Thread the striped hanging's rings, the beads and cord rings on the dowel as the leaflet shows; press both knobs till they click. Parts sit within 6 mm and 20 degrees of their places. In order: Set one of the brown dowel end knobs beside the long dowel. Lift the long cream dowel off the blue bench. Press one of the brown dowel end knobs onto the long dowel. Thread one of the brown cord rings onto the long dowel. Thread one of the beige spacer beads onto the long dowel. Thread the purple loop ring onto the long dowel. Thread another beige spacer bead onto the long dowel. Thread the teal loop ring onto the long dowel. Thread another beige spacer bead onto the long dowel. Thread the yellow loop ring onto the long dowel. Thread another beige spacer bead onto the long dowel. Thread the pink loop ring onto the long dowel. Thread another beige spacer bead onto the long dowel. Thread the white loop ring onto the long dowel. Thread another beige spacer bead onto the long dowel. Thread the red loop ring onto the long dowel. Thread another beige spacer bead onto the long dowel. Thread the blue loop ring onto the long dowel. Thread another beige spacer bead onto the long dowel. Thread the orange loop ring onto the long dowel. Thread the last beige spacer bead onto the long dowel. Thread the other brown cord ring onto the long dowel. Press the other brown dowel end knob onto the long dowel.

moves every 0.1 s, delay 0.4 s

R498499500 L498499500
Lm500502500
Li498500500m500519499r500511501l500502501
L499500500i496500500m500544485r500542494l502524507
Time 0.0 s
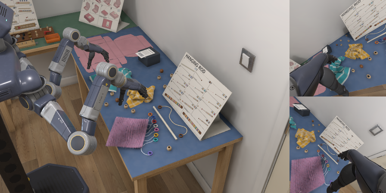C539 R476720519500600500582500557096t515488623i521606624m504606625r487607622l472604602e431717448 L426727604500600500418500443096t515512623i521394624m504394625r487393622l472396602e374727544

Li495500500m501556462r502564467l506554496
Lm502542456r503552448l507562468
Li498500500m502519468r502524453l504539454
Lm501504487l502512463
Lm501501494r500500493l500499483
Lm500500495r500500498
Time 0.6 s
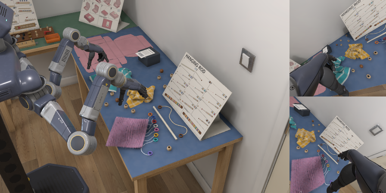C539 R476720519500600500582500557096t515488623i521606624m504606625r487607622l472604602e431717448 L427727604499600500418500443073t515512623i516395624m505452592r489457592l477449598e374727544

L499499501r500500498
L499497501500500499500l501500499
L500494501501500498500
L502490502502499497500e503501505
L504486503502499496500e504502508
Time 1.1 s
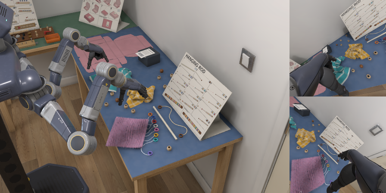C539 R476720519500600500582500557096t515488623i521606624m504606625r487607622l472604602e431717448 L427727604499600500418500443072t515512623i516395624m506456575r490460567l478461560e374727544

L505483503502499495500e505501509
L505479502503499494500e505501510
L505476502503498493500e507501513
L506474502504498492500e507501513
L507471502505499491500e507501515
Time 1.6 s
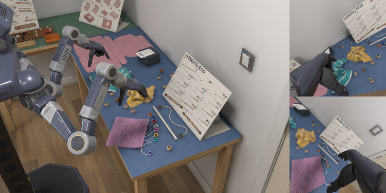C539 R476720519500600500582500557096t515488623i521606624m504606625r487607622l472604602e431717448 L429721605505600504419506442072t515512623i516395624m506456574r490460566l479461560e375727547

L507469500505499491500e508501517
L506468499506499491500e508501519
L505468497507499490500e507502521
L505468495507499490500e507501522
L505469493507500491500e507501523
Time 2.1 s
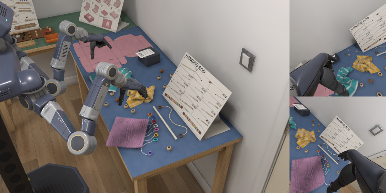C539 R476720519500600500582500557096t515488623i521606624m504606625r487607622l472604602e431717448 L434706606520597512422523441072t515512623i516394624m506456574r490460566l479461560e379727555

L505471491508500492500e507500526
L504474489509500492500e506500528
L504478487509501493500e505500529
L505483486510501494500e504499530
L505488485510501495500e502499531
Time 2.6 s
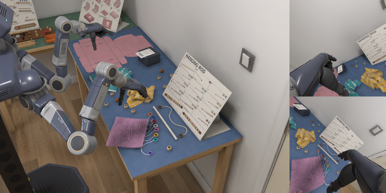C539 R476720519500600500582500557096t515488623i521606624m504606625r487607622l472604602e431717448 L438689603535590526429544445072t515512623i516394624m506456574r490460566l479461560e383728567

L505494484510501496500e501498532
L505500487510501498500e500498534
L507503497508502498500e498496541
R499499501 L507504510505503497500e494493551
L505505521502503498500e490491555
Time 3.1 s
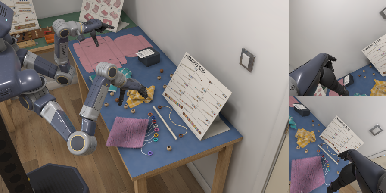C539 R476720519500600500582500557096t515488623i521606624m504606625r487607622l472604602e431717448 L442680596544579543433560456072t515512623i516394624m506456574r490460566l479461560e384727584

L503508527500503499500e485490554
L500511529498503500500e480490552
L496515530497502503500e476490550
L494520530496502504500e472489547
L491524531495501506500e468490545
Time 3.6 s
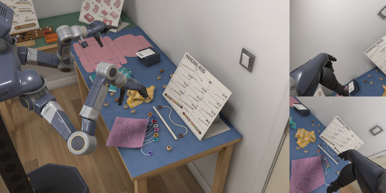C539 R476720519500600500582500557096t515488623i521606624m504606625r487607622l472604602e431717448 L446683602548574548434566465072t515512623i516394624m506456574r490460566l479461560e380723610

L487529532494499507500e466490540
L483531531493498508500e464490536
L480533531492497509500e462491532
L477534530491496509500e461490528
L475535528490495509500e461491524
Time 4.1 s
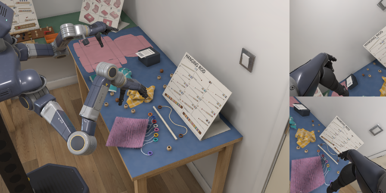C539 R476720519500600500582500557096t515488623i521606624m504606625r487607622l472604602e431717448 L442696618541581541428557461072t515512623i516394624m506456574r490460566l479461560e363718635

L473535526490495509500e461492520
L471534523490494509500e463492516
L469532521489493509500e464493513
L469529518489493508500e468493509
L470526515490493507500e470494507
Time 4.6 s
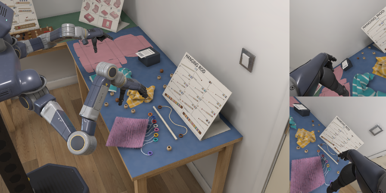C539 R476720519500600500582500557096t515488623i521606624m504606625r487607622l472604602e431717448 L429716633524593529424537447072t515512623i516394624m506456574r490460566l479461560e342713649

L472524513491493507500e472493506
L474521510492493506500e476494504
L477518508492494505500e478494503
L480515506493495504500e484495501
L483511504495496504500e487497501
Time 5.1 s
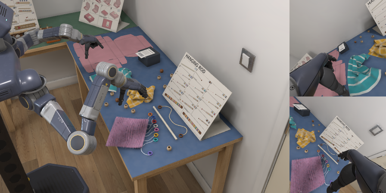C539 R476720519500600500582500557096t515488623i521606624m504606625r487607622l472604602e431717448 L413732642508599512428514432072t515512623i516394624m506456574r490460566l479461560e323709654

L487508503496497503500e492496500
L491505502497497502500e495499500
L495502501e498500500
Le500500500
hold
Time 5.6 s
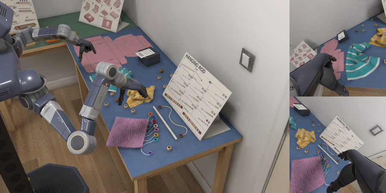C539 R476720519500600500582500557096t515488623i521606624m504606625r487607622l472604602e431717448 L403740644500600501434501425072t515512623i516394624m506456574r490460566l479461560e314707655

hold
hold
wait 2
L498499500
hold
hold
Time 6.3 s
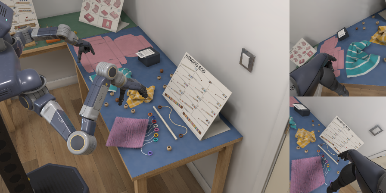C539 R476720519500600500582500557096t515488623i521606624m504606625r487607622l472604602e431717448 L402741645500600500435500424072t515512623i516394624m506456574r490460566l479461560e313707655

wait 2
Ri498500500m500487500r500495501
Ri496500500m500461491r500472499l501485506
Ri495500500m501443468r501440477l505454502
Rm502453453r502441452l507437478
Ri498500500m502476459r505465447l506452454
Rr503492467l505480457
Rr500499491l500499478
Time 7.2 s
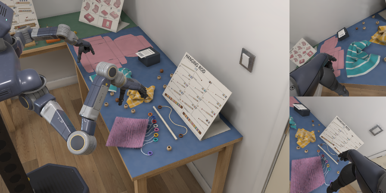C539 R476720519500600500582500557089t515488623i518605624m504579622r487589622l472596606e431717448 L401741645500600500435500424072t515512623i516394624m506456574r490460566l479461560e313707655

Rr500500498l501500496
R497504506500501500500t500506501i499494501r499500498l500501497
R492516521500502500500t500512501i499489501
R487527534500503500500t500513501i500488501
R486531539500504500500t500511498i500487494
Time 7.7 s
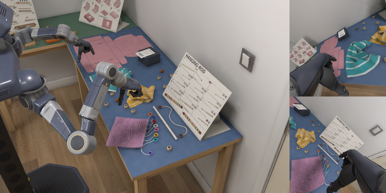C539 R476720519500600500582500557071t515488623i516605624m506543575r491540569l478539562e431717448 L401741645500600500435500424072t515512623i516394624m506456574r490460566l479461560e313707655

R486531539500505499500t500511492i500487487e510511522
R485531539500505499500t501513484i501487483e510511523
R485530539500504500500t500510485i501490488e510512526
R486531539500504500500t501511489i502491494e509512529 L499499499
R487531538500504500500t500504496i501497499e508512530
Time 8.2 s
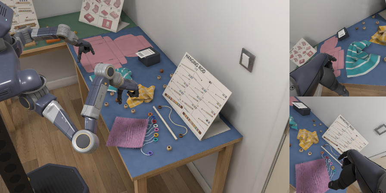C539 R471732534499600500585501552047t515503623i515587622m506543574r490540566l478539560e435723457 L401741645500600500435500424072t515512623i516394624m506456574r490460566l479461560e313707655

R486531538501504500500t500503498i500496500e506512531
R486531538501505499500i500499500e505511533
R486530538500505499500t500507499i501493498m500500498r500501498l501500499
R486530538500504500500t500504500i500499500m500501500r500501500l501500500
R486531538500504500500t501505499i501494498m500500499r500500499l500500499
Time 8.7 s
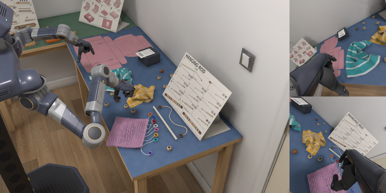C539 R464749555499600500589501545024t516519607i517573607m506543574r490540566l478539560e439730473 L401741645500600500435500424072t515512623i516394624m506456574r490460566l479461560e313707655

R486531538500504499500t500497500i499502501m500500501r500500501l500500501e499508537
R486530538501504499500t501499501e497506537
R486530537501504500500t500499501e494506537
R487529535501504500500e493505537
R489525531501504500500i500501500
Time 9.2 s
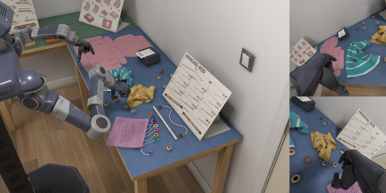C539 R456766577500600499593501537016t517524606i517568606m506544574r490540565l479539559e440735493 L401741645500600500435500424072t515512623i516394624m506456574r490460566l479461560e313707655

R492518522
R495510513500501500500
hold
R500500500
R500499499
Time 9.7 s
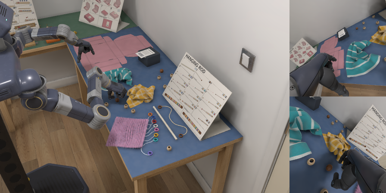C539 R449782596500600500595500530019t517523607i517571608m506543574r490540566l479539560e436738510 L401741645500600500435500424072t515512623i516394624m506456574r490460566l479461560e313707655

hold
hold
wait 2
R499499498
hold
R500499498
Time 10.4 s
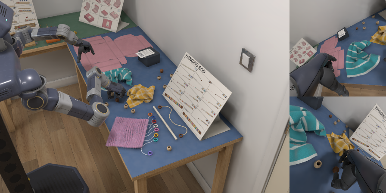C539 R448784598500600500595500530019t517523607i517571608m506543574r490540566l479539560e435738512 L401741645500600500435500424072t515512623i516394624m506456574r490460566l479461560e313707655

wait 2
R501507496501501499500
R502514494
R502515494
R501512497
R500509498
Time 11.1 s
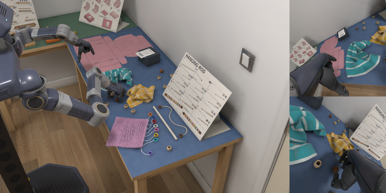C539 R449785597500600500596500529019t517523607i517571608m506543574r490540566l479539560e435738511 L401741645500600500435500424072t515512623i516394624m506456574r490460566l479461560e313707655

R499506499
hold
hold
hold
Rt501505500i501496501
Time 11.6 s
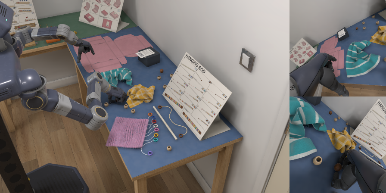C539 R449791596501600501596499529019t517523606i517571607m506543574r490540566l479539560e433741509 L401740645500600500435500424072t515512623i516394624m506456574r490460566l479461560e313707655

hold
Ri500495500
Ri500495500
Ri500495500
Rt500501500
Rt500503500i500496500
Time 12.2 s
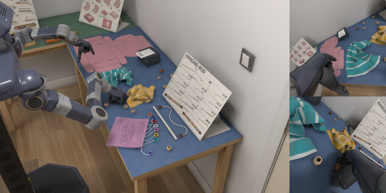C539 R450791596501600501596499529013t517527606i518568607m506543574r490540566l479539560e433741509 L401741645500600500435500424072t515512623i516394624m506456574r490460566l479461560e313707655

Rt500499500i500499500
Rt500502499i500498499m500500498r500500498l500500498
Ri500497499m500500497r500500497
Rt500504499m500500497l501500497
Ri500496499m500500497r500500497
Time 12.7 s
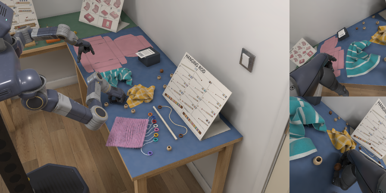C539 R449791596501600501596499529010t517528606i518563607m506543574r490540566l479539560e433741509 L401741645500600500435500424072t515512623i516394624m506456574r490460566l479461560e313707655

Rm500500497r500500497l501501498
Rm500500497l500500498
Rm500500497r500500497l500500498
R500496498m500500497l500500498 L499498499t500492501i500508501
R501487497500499500500e506493499 L499496499t500488501i500511501
R504476494500497500500m500501498r500501498l500501498 Lt500488501i500512501
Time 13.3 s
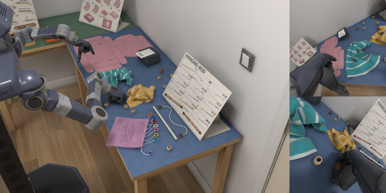C539 R450791596501600501596499529008t517530606i518563607m506543569r490540562l479540556e433741509 L401741645500600500435500424072t515512623i516394624m506456574r490460566l479461560e313707655

R507468489500494501500t500500499i500497499m500501500r500502499l500501499 L500498498t500489498i499513492
R510463484500492501500r500501500 Lt500489491i500514486
R513460480500490500500m500500502l501500501e513485477 Lt501487483i501513483
R515458479500489500500r500500502e514482475 Lt500490485i501510489
R515458478500488500500e512482475 Lt501489490i501509496
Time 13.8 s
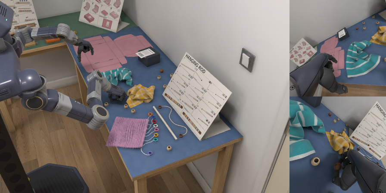C539 R451784595501600500595499532008t518530606i518563607m506544565r490541559l478541553e436738506 L401740645500600500435500424053t515500624i516407625m506456574r490460566l479461560e313707655

R514458478500488500500e510482476 Lt500496496i501503499
R514457479500488500500e508482478 Lt500497499i500503500
R515457479500488500500e507480480
R515458479499489501500e507480481 Lt500493499i501508498m500500498r500499498l500500498
R515458478500489501500e506480483 Lt500498500i500501500m500500501r500499500l500500499
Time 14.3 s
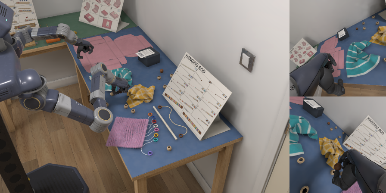C539 R459762584500600501586499550009t518530606i518563607m506544567r490541560l479541554e443729492 L401740645500600500435500424025t516482607i517427608m506456574r490460566l479461560e313707655

R515458478500489500500e505480483 Lt501493498i501507498m500500499r500500499l500500499
R515458478500489500500e504479485 Lt501500500i499497501m500500501r500500501l500500501
R514458479500488500500
R514458479500488500500 Lr500500501
R514458479500489500500
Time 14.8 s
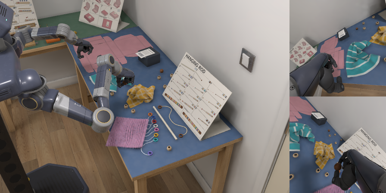C539 R467739573500600500573500568009t518530606i518563607m506544567r490541560l479541554e447718482 L401740645500600500435500424018t516477606i517432607m506457574r490459565l479461559e313707655

R514459479500489500500 Li500499500
R513462481500489500500
R511469484500491500500e503479499
R507478488499494501500e502483499
R504487493
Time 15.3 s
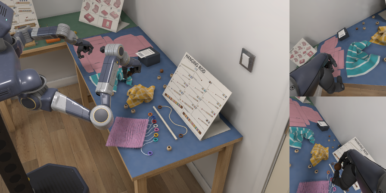C539 R475716562500600500557500582009t518530606i518563607m506544567r490541560l479541554e448708476 L401740644500600500435500424019t517477606i517429608m506456574r490460566l478461560e313707655

R501495497500499500500
hold
hold
hold
hold
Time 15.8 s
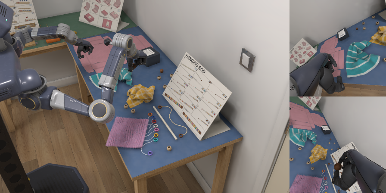C539 R480704555499600499547501588009t518530606i518563607m506544567r490541560l479541554e449701476 L401740644500600500435500424019t517477606i517429608m506456574r490460566l478461560e313707655

R498499500
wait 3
B502500497
B506501488
Rt500500501m500500501l500499501 B513502476
R501501500 B520502463
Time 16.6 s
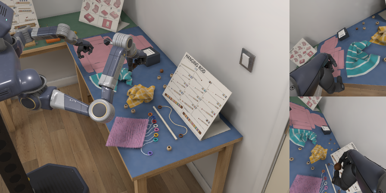C539 R480703556499600500546501589009t518530606i518563607m506544567r490541560l479541554e449701476 L401740644500600500435500424019t517477606i517429608m506456574r490460566l478461560e313707655

B527503452
B532503443
B537503435
B540503429
B541504425
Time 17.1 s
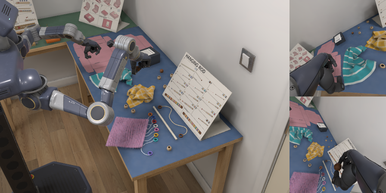C539 R489703545499600500556500583009t518529607i518563607m506544568r490541560l479540555e450701469 L420740642500600500428500431019t517477606i517429608m506456574r490460566l478461560e334707661

B541503424
B541503425
B540503428
B537503434
B532503442
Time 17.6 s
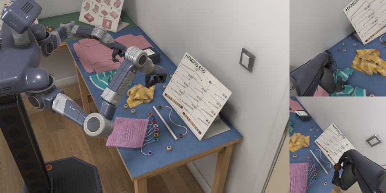C539 R506704515499600500576501565009t518529607i518563607m506544568r490541560l479540555e447701451 L465740626500600500412499453019t517477606i517429608m506456574r490460566l478461560e387707668

B526503451
B521502461
B514502474
B507501487
hold
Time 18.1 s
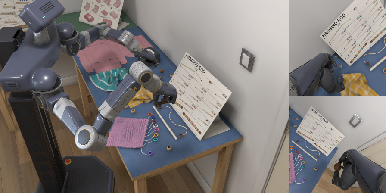C539 R514704484499600500589501545009t518529607i518563607m506544568r490541560l479540555e441701437 L501740602499600500403499475019t517477606i517429608m506456574r490460566l478461560e434707662

hold
hold
hold
hold
hold
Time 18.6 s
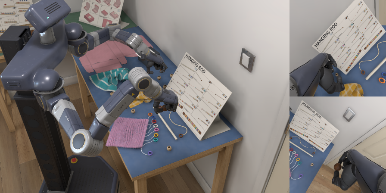C539 R513703478499600500591500541009t518529607i518563607m506544568r490541560l479540555e440701434 L506739596500600500402500480019t517477606i517429608m506456574r490460566l478461560e444706659

hold
Rt500501498
hold
hold
L501510491500499500500
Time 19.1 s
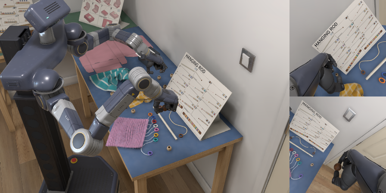C539 R514704478499600500591501541009t518529607i518563607m506544568r490541560l479540555e440701434 L507740596500600500402500480019t517477606i517429608m506456574r490460566l478461560e444707659

L503526478500496500500
L504537470500495500500
L505539468500495500500e522517473
L504539467500494499500e522515471
L504539468500494499500
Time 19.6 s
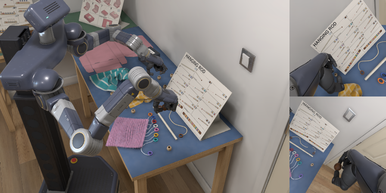C539 R514703478499600500591500541009t518529606i518563607m506544568r490541560l479540555e440701434 L507745592499600500403499477019t517477606i517429608m506456574r490460566l478461560e447709656

L504538468500495499500
L504538468500495500500
L504538469500495500500e513517466
L504536471500495499500e511514467
L503528477500496499500
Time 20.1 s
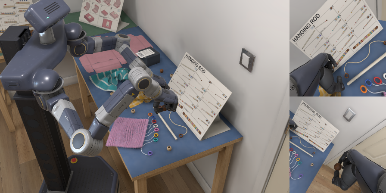C539 R514704478499600500591501541009t518529606i518563607m506544568r490541560l479540555e440701434 L511767574500600500405500468019t517477606i517429608m506456574r490460566l478461560e458719640

L502519484499497500500
L501510491499498500500
hold
L499500501
hold
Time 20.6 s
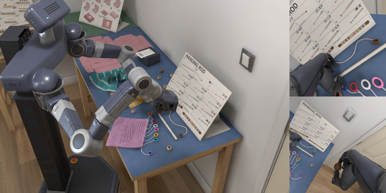C539 R514704478499600500591501541009t518529606i518563607m506544568r490541560l479540555e440701434 L513784560499600500408500460019t517477606i517429608m506456574r490460566l478461560e463727624

hold
L499500500i500501500
L500506498500500499500t500498500i500502500
L500513497t500491498i501508497m500500498r500500498l501500498
L500514498t500498500i500502500m500500501r500501500l501500500
L500511499t500492498i501508497m500500498r500500498l500500499
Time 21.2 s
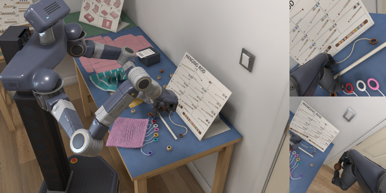C539 R514704478499600500591500541009t518529606i518563607m506544568r490541560l479540555e440701434 L514785560500600500409500459019t517477606i517429608m506456574r490460566l478461560e463728623

L500507500t500502501i500498501m500500501r500500501l500500501
L498507500t501498500i501504500m500500499r500499500l500499500
Lt501503502i499496502m500500502r500500501l500500501
Lt502504502i499498501m500500501r500500501
hold
